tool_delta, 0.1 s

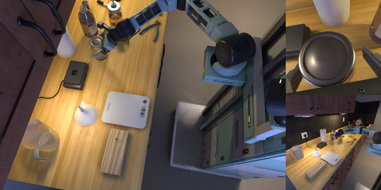R -239 940 664, -72 69 5, 7 0 100, 110. Camera 1025, 0 93 38, 100 0 0

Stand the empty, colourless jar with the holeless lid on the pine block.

R500500500500501500460
